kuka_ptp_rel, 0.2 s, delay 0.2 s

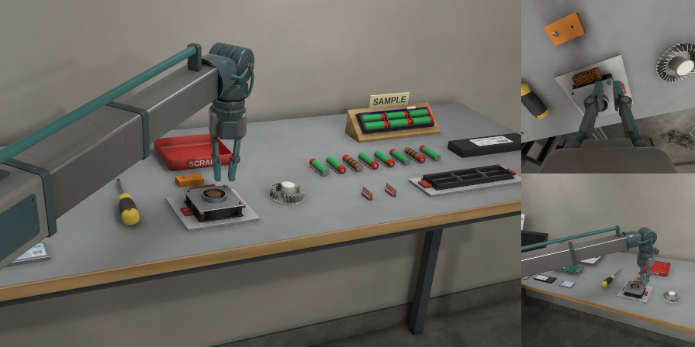R joints -40 95 206 207 0 -95 146, 721 553 865, 0 0 -100, 96 -28 0, 16. Torso joints 527. Camera 193 -714 1501, 39 82 -42, 91 -40 7

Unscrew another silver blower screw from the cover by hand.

PTP_REL {A1 0.02, A2 -0.25, A3 -0.3, A4 -0.3, A5 0.11, A6 0.21, A7 0.42}
